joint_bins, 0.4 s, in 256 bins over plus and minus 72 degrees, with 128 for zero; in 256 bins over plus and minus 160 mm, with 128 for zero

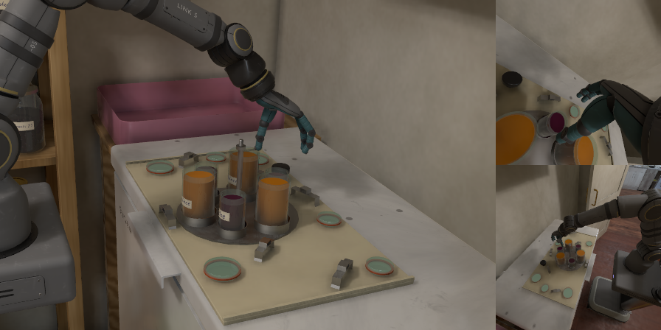R joints -19 25 -9 94 -28 32 51, 584 60 139, 0 0 -100, 94 -33 0, 74, tips 13 -4 105, 18 82 105, 3 82 105. Torso joints 553. Base. Camera 71 -927 562, 38 84 -39, 92 -39 5

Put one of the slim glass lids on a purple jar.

147 149 134 111 137 120 109 232 128 128 128 128 128 128 128 128 128 128 128 128 128
